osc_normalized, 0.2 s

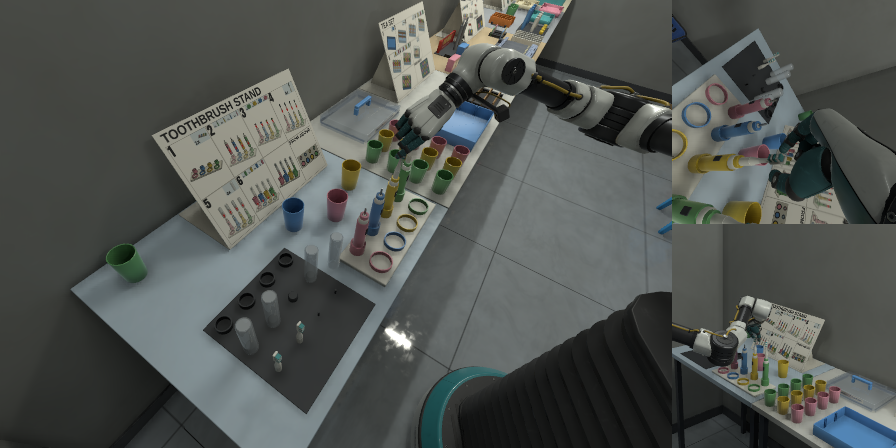R 504 -472 223, 40 -16 -90, 51 85 7, 13, tips 15 27 124, 15 67 125, 7 44 71, -10 40 63, -21 39 57. Base. Camera 659 130 643, -2 -65 -76, -100 -6 8

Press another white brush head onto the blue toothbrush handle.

[0.013, 0.030, 0.105, 0.000, 0.000, 0.000, 0.69, 0.000, 0.000, 0.000, 0.000, 0.000, 0.000, 0.000, 0.000, 0.011, 0.000, 0.000, 0.000, -0.002, 0.000, 0.007, 0.000, 0.000, 0.000]
